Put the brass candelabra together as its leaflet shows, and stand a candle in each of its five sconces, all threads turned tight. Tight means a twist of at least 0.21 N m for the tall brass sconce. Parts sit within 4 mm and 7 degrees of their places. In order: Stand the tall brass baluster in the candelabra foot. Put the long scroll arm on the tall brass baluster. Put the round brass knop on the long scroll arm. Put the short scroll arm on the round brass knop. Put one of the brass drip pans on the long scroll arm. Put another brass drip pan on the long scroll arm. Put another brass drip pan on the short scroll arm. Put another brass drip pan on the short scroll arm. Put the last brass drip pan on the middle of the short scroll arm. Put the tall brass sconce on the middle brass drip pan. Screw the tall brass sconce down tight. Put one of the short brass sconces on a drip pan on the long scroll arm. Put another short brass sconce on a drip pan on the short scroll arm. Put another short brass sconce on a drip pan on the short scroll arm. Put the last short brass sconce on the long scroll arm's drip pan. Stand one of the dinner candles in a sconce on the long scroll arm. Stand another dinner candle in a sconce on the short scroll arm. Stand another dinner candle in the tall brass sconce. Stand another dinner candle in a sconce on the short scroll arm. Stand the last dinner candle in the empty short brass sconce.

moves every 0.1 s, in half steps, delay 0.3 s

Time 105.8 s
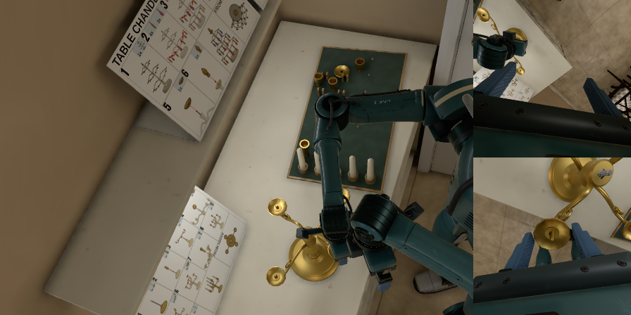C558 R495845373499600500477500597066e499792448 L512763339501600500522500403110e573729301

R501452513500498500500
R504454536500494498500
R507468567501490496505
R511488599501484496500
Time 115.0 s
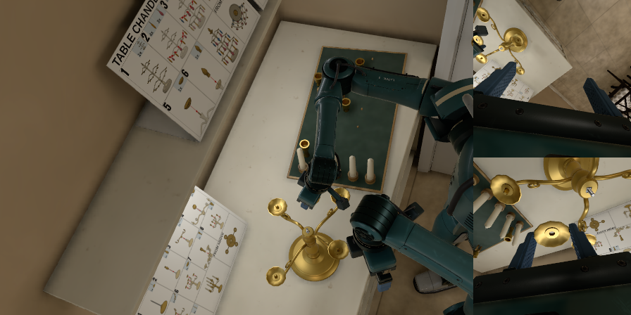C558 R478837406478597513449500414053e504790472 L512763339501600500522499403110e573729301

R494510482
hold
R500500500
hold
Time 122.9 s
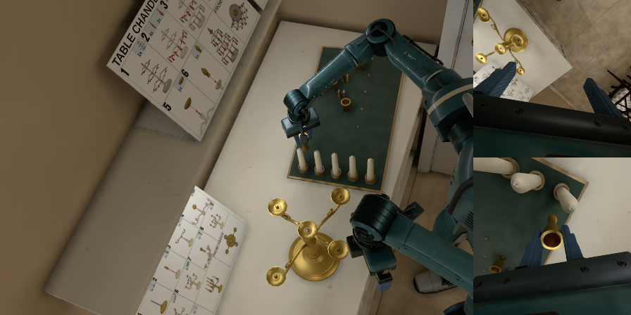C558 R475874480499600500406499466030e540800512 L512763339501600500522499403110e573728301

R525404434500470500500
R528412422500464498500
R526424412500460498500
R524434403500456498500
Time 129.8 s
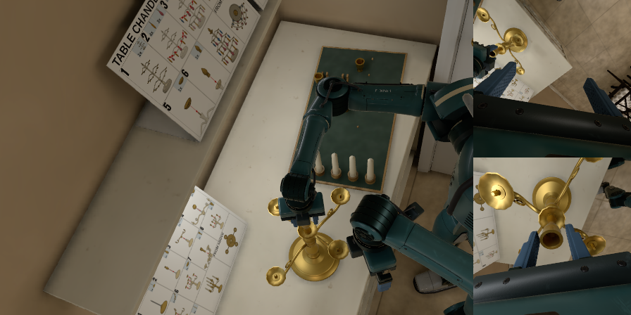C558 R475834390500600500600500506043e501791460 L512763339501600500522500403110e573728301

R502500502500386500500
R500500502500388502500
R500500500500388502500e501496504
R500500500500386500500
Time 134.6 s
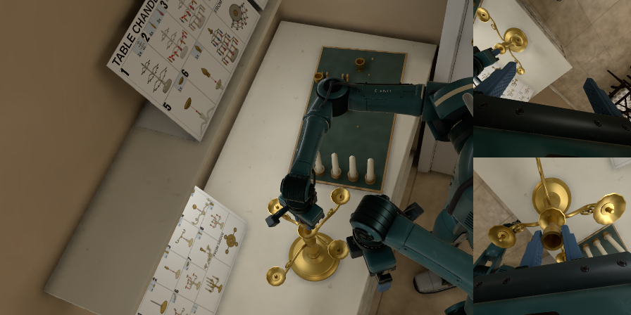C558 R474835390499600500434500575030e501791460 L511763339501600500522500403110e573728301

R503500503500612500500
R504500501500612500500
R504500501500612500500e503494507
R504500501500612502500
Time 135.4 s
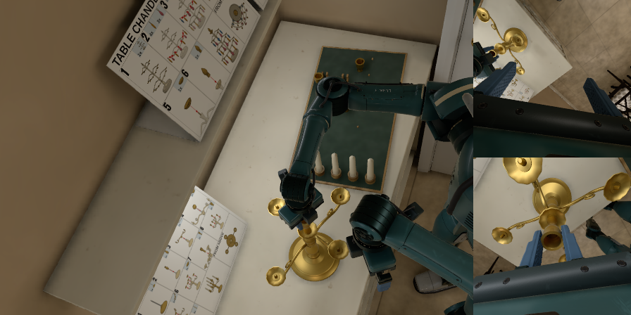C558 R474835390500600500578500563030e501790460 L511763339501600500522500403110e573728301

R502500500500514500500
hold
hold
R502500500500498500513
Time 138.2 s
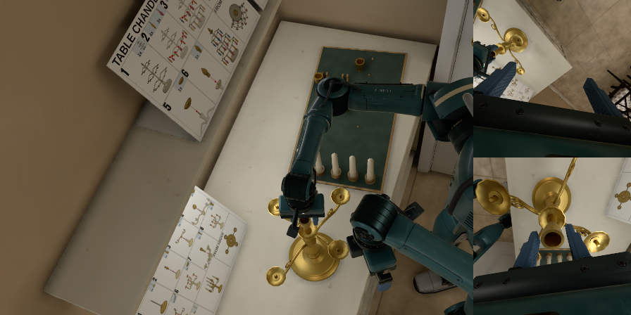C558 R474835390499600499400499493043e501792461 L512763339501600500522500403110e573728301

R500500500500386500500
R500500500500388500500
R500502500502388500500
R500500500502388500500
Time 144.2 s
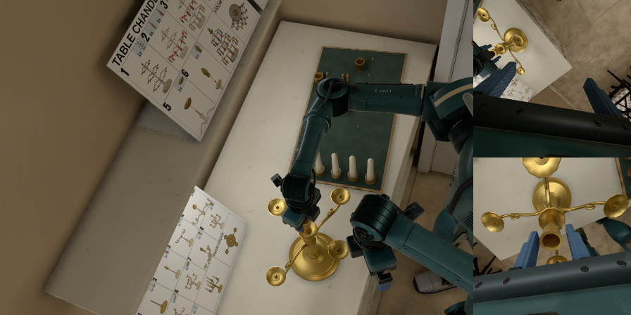C558 R474835390499600500548501587043e501792460 L512763339501600500522500403110e573728301

R500500500500386500500
R500500500500386500500
R500498500500388500500
R500500500500388500500
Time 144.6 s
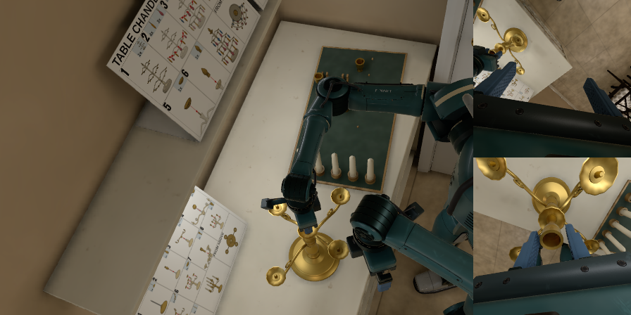C558 R475835390499600500466500594043e501791460 L512763339501600500522500403110e573729301

R500500500502388500500
R500500500502388500500
R500500500500386498500
R500500500500388498500
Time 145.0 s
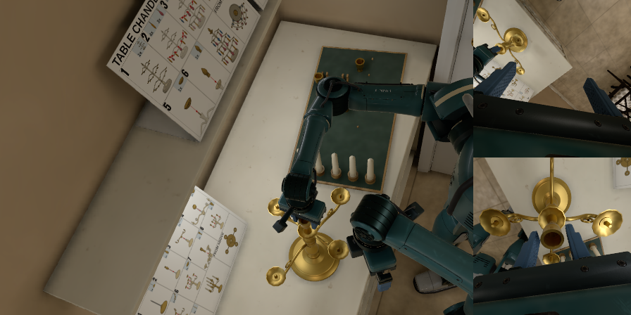C558 R475835390499600499407499536043e501791461 L512763339501600500522500403110e573729301

R500500500500388500500
R500500500500386500500
R500500500502388500500
R500500500502388500500
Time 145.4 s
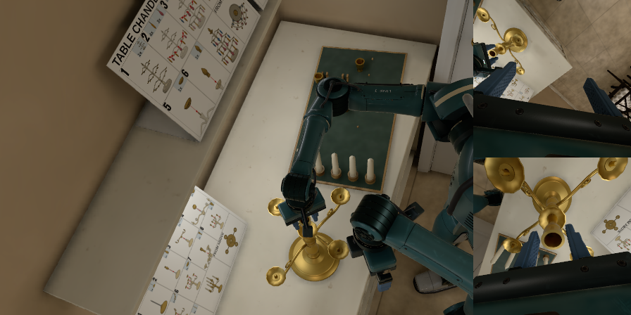C558 R475835390499600499407499462043e501792461 L512763339501600500522500403110e573729301

R500500500500388500500
R500500500500386498500e500496500
R500500500502388498500
R500500500500390500500
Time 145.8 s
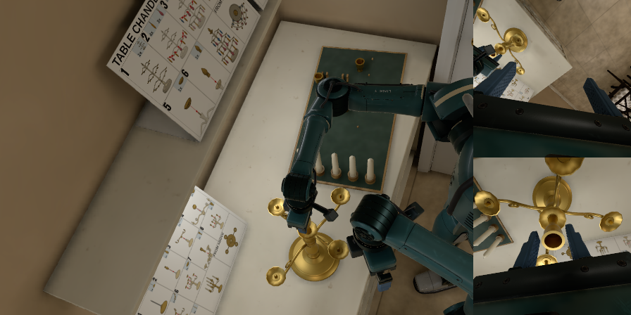C558 R475835390499600500468499405043e501792460 L512763339501600500522500403110e573729301

R500502500500406500500
R500500500500428500460
R500500500500460500460
R500500500500486500460
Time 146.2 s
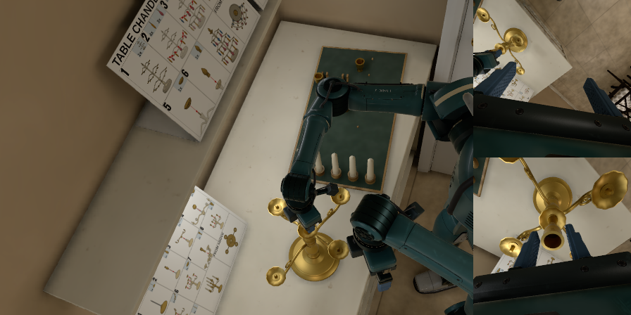C558 R475835390499600499559500419043e501791460 L512763339501600500522499403110e573728301

hold
R500500500500506500500
R500500500500530500500
R500500500500558500500
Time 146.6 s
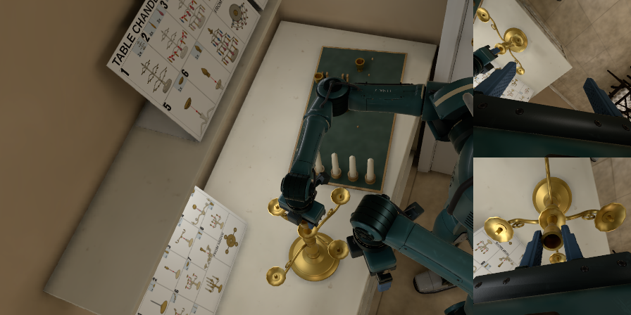C558 R475835390499600499583500444030e501792460 L512763339501600500522500403110e573728301

R500500500500584500500
R500500500500604500500
R500500500500612500500
R500500502500612500500
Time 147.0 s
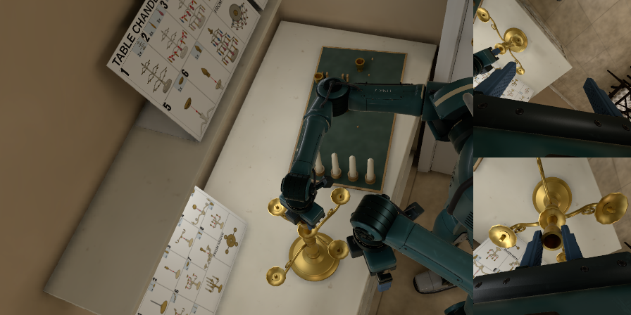C558 R475835390499600499568500427030e501792460 L512763339501600500522500403110e573728301

R500500502500612500500
R500500502500614502500e500494500
R500500502500614502500
R499500504500614500500
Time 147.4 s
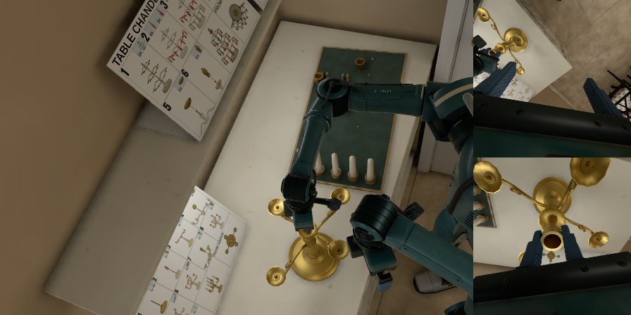C558 R475835390499600499494499400030e501792460 L512763339501600500522500403110e573728301

R499500504498614500500
R499500504498612502500
R501500504500612502500
R501500504500614500500
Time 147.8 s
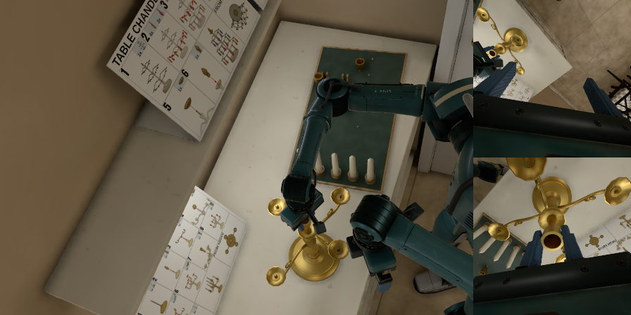C558 R474835390499600500420499440030e501791460 L512763339501600500522500403110e573728301

R501500504500614500500
R501500504500614500500
R503500505500614500500
R503500505500614500500
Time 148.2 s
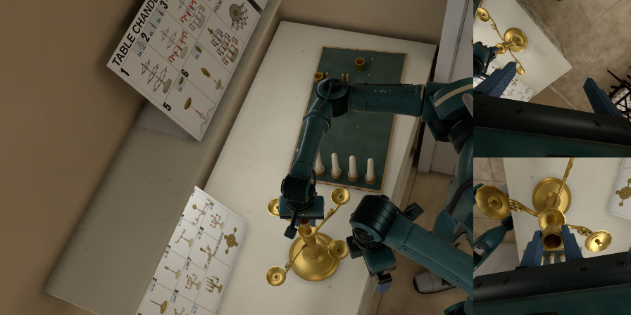C558 R474835390499600499402499520030e501792460 L511763339501600500522500403110e573728301

R503500505500612500500e501496504
R503500503500612500500
R503500503500614502500
R503500503500614502500
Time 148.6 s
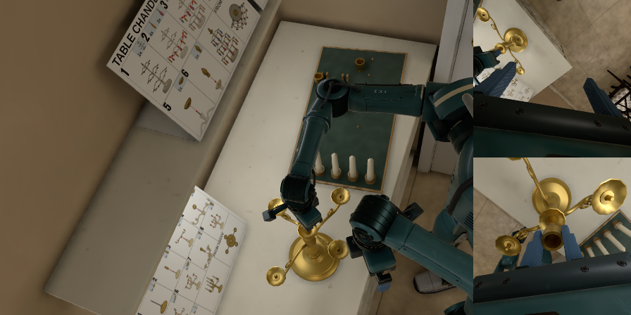C558 R474835390499600500443500582030e501792460 L511763339501600500522500403110e573728301

R503500503500612500500
R504500501498612500500
R504502501498612500500
R504500501498610500500
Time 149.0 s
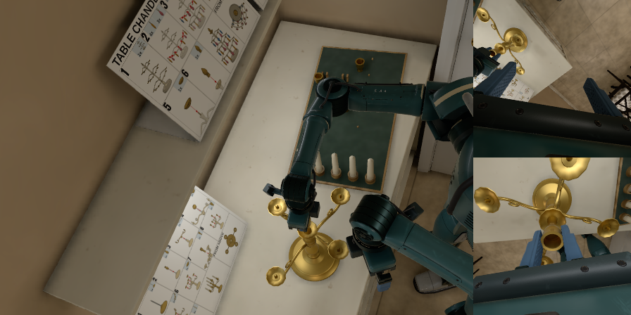C558 R474835390499600500535500594030e501791460 L511763339501600500522499403110e573728301

R502500500500594500500
R502500500500572500500e502492502
R502500500500540500500
R502500500500514500500
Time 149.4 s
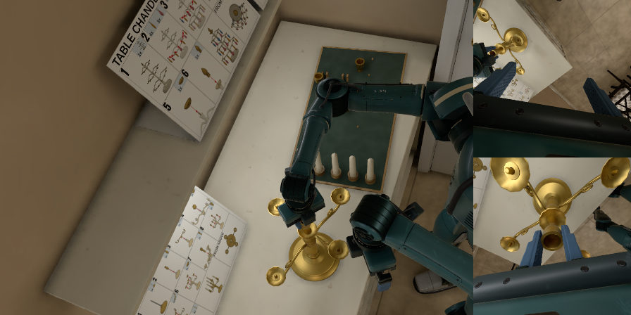C558 R474835390499600500593501536030e501792460 L512763339501600500522500403110e573728301

hold
hold
R502500500500500500513
hold
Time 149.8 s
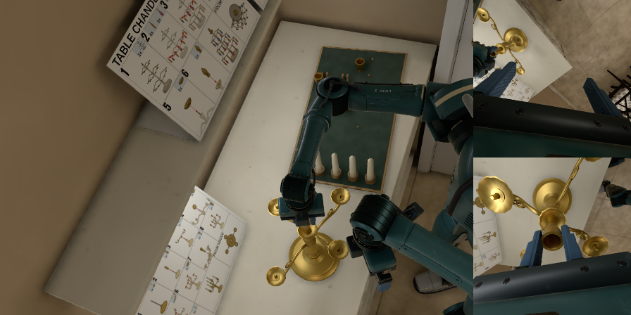C558 R474835390500600500600500503030e501791460 L512763339501600500522500403110e573729301

R500500500
hold
R498500500500494500500
R500500500500472500500
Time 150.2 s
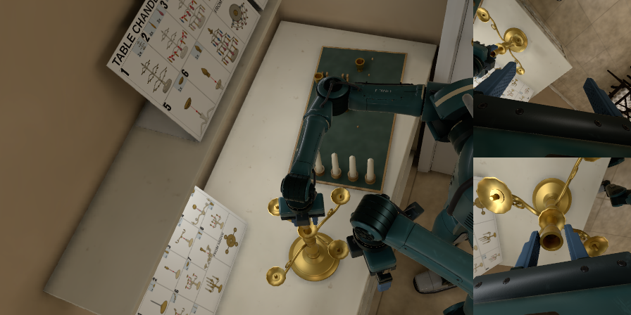C558 R475835390500600500600500502043e501791460 L512763339501600500522499403110e573729301

R500500500500446500500
R500500500500418500500
R500500500500400500500
R500500500500394500500
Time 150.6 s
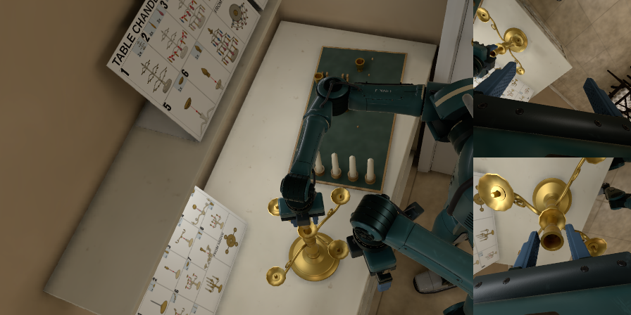C558 R474835390500600500599500511043e501791460 L512763339501600500522500403110e573729301

R500500500500392500500
R500500500500392500500
R500500500502392500500
R500500500502392500500
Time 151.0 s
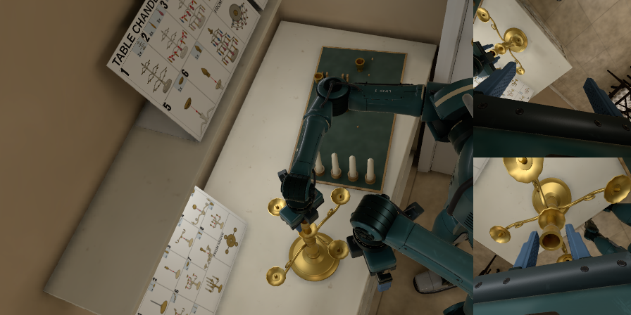C558 R474835390499600500569500573043e501791460 L512763339501600500522500403110e573729301

R500500500500392500500
R500500500500390500500
R500500500500392500500
R500500500500392498500
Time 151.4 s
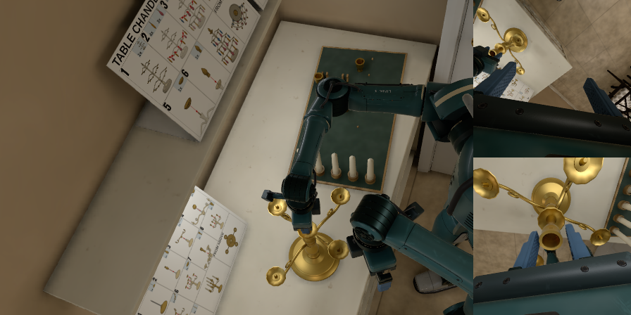C558 R474835390499600501494499600043e501791460 L512763339501600500522500403110e573729301

R500500500500392498500
R500500498500392500500
R500500500500392500500e500490500
R500500500502390500500
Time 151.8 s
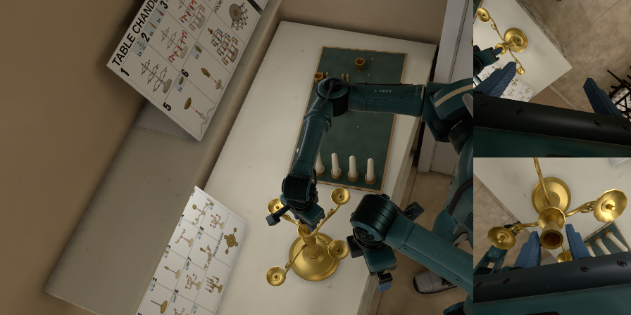C558 R474835390499600500422499563043e501792460 L512763339501600500522500403110e573729301

R500500500500392500500
R500500500500392500500
R498500500500392500500
R500500500502390500500
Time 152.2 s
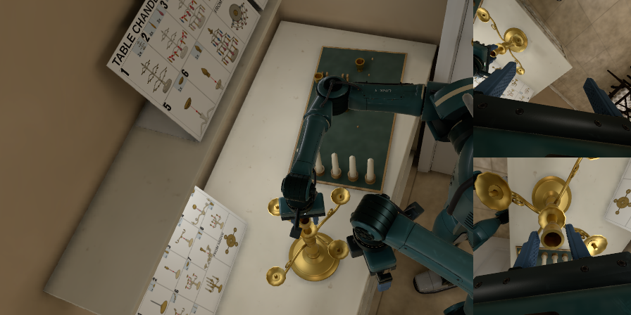C558 R474835390499600500400499496043e501791461 L512763339501600500522500403110e573729301

R500500500502392498500
R500500500500392498500
R500500500500394498500
R500500500500410500500
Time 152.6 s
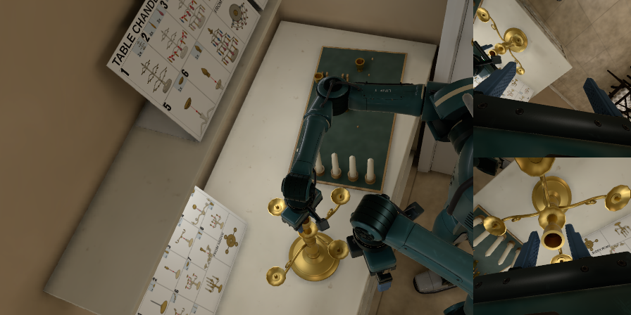C558 R474836390499600500444499417043e501791461 L512763339501600500522500403110e573729301

R500500500500430500460
R500500500500460500460
R500500500500488500460
hold
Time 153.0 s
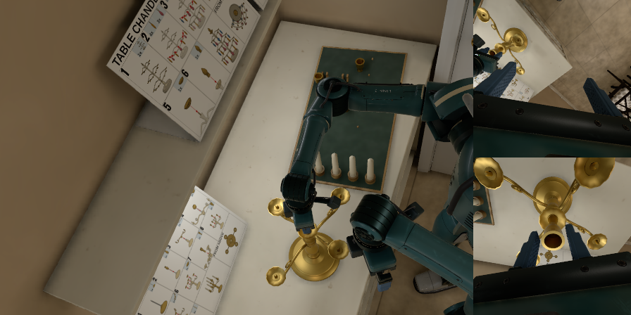C558 R474835390500600500509500400043e501791460 L512763339501600500522500403110e573729301

hold
hold
R500500502502504500500
R500500502500528500500
R500500502500556500500
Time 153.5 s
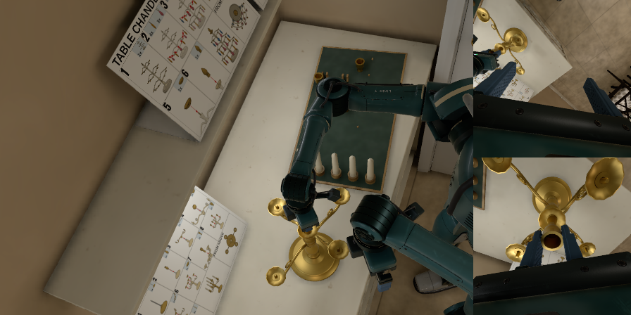C558 R474835390499600499534499406030e501792460 L512763339501600500522500403110e573729301

R500500502500582500500
R500500502500600500500
R500500502500608500500
R500500502500610500500
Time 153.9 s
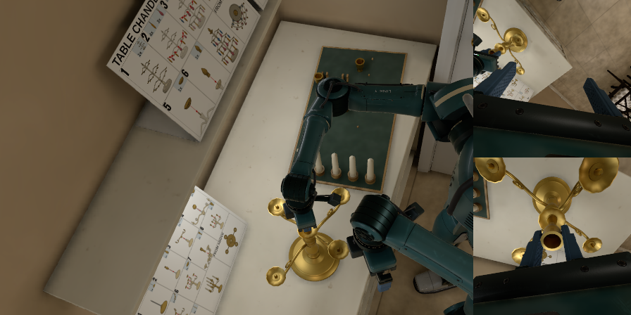C558 R474835390499600499519499402030e501792460 L512763339501600500522500403110e573729301

R500500502500610502500
R500500502500610502500
R499500504500610502500
R501500504500610502500
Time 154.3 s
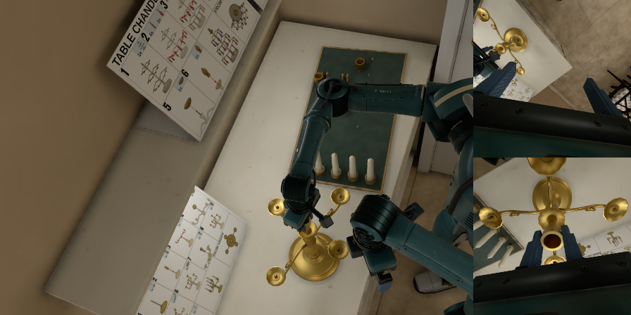C558 R474835390499600500439499420030e501792460 L512763339501600500522500403110e573729301

R501500504500610502500e501494504
R501500504500608502500
R501500504500610502500
R501500504500610502500
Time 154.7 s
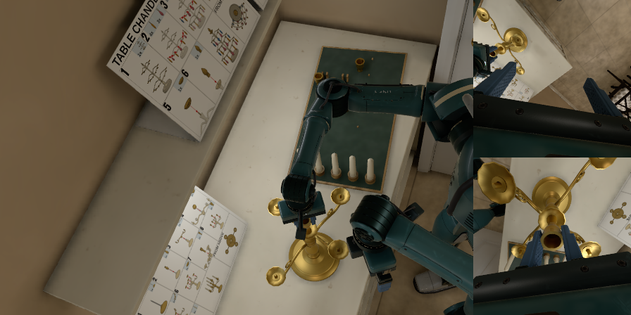C558 R474836390499600500400499491030e501792460 L512763339501600500522500403110e573729301

R502500502500610500500
R503500503500610500500
R503500503500610500500
R503500503500610500500
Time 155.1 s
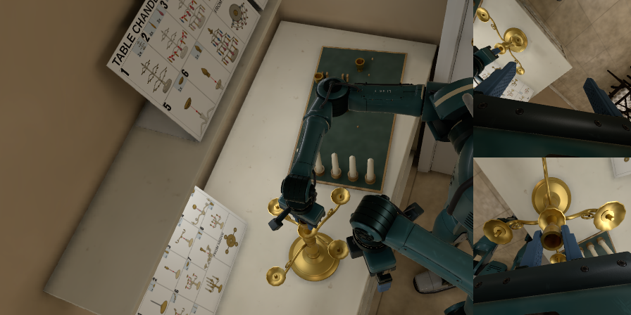C558 R474836390499600500419499559030e501791460 L512763339501600500522500403110e573728301

R503500503500610502500
R503500503500608502500
R503500503498610500500
R504500501498606500500
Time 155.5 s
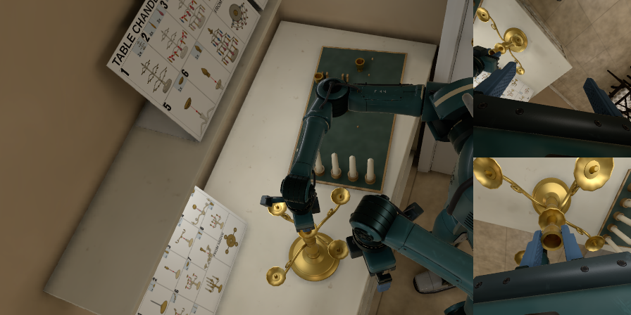C558 R474836390499600500498500600030e501791460 L511763339501600500522500403110e573728301

R502500500500490500500
hold
hold
hold
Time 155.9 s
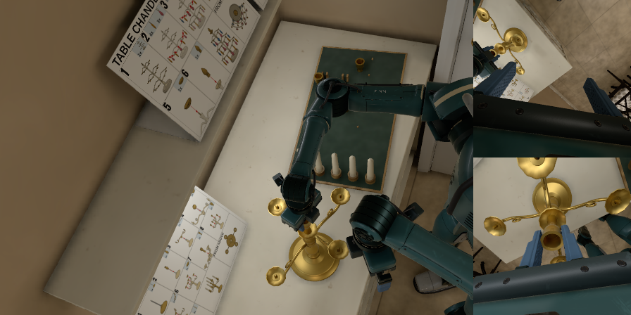C558 R474836390499600500570501571030e501792460 L511763339501600500522500403110e573728301

hold
R502500500500502500500
R502500500500508500500
R502500500500512500500
R502500500500512500500
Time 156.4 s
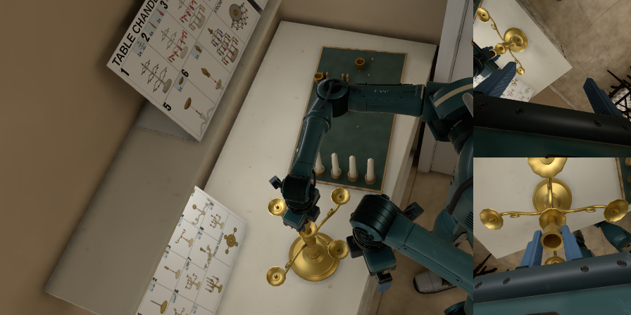C558 R474836390499600500553501585030e501792460 L512763339501600500522500403110e573728301

hold
hold
R500500502500504500513
hold
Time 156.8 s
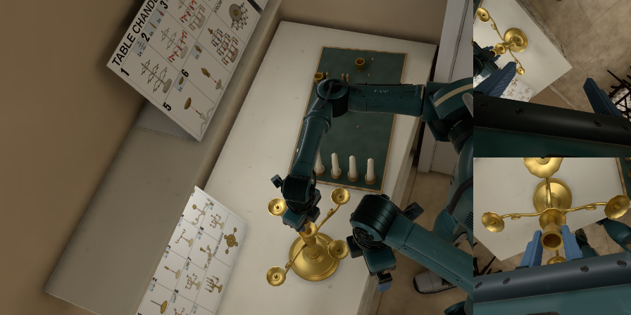C558 R474836390499600500558501582030e501792460 L512763339501600500522500403110e573728301

hold
hold
R500496498
R502474498
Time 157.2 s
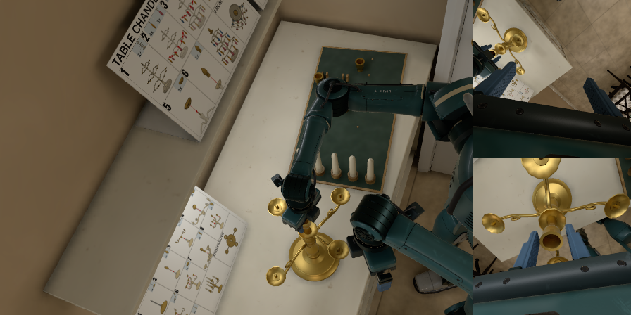C558 R474836390499600500559501581043e501792460 L512763339501600500522499403110e573728301

R502452502
R505446522500502498500e506468518
R515452544498506498505e515460544
R524470577497510497500e526476578
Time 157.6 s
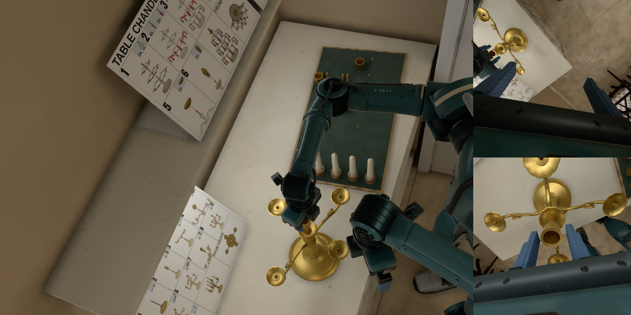C558 R474833390499600500559501581043e501791460 L512763339501600500522499403110e573728301

R530494603497514495500e538504603
R534516614495516493500e551518612
R535528617495516493500
R536536615497514495500
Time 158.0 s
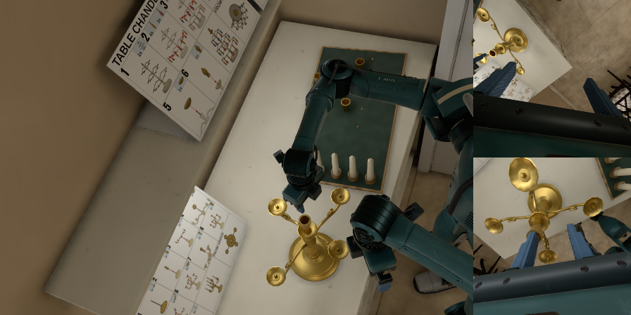C558 R477824400500600499563501578048e504784469 L512763339501600500522500403110e573728301

R536540613497514495500
R534544612495516495500
R534546612495516495500
R535548610495514495500
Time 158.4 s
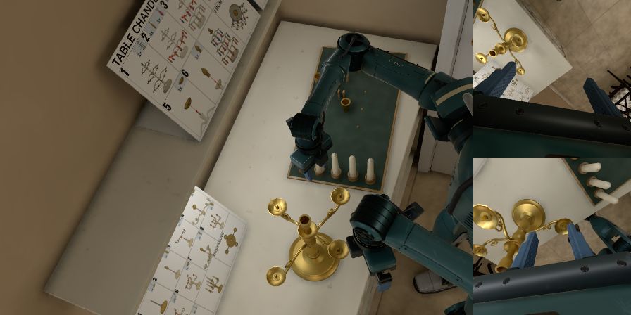C558 R485830428504600495572501569048e517789493 L512763339501600500522500403110e573728301

R533548608497514495500
R531550607497514495500
R532552605495514497500
R532554605495514497500
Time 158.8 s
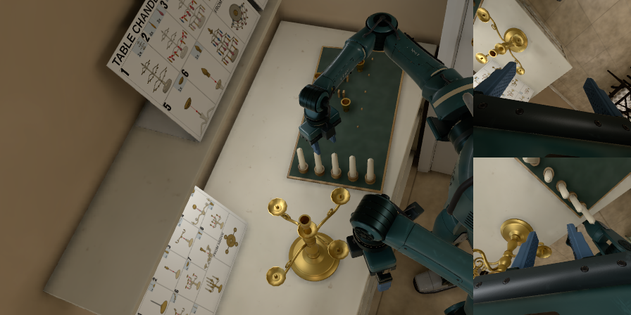C558 R492839450506599491579501561048e538793511 L512763339501600500522500403110e573728301

R533556608497514497500
R532556605497514497500e571492514
R532556604495514497500e558496507
R531558601495514497500e546496504
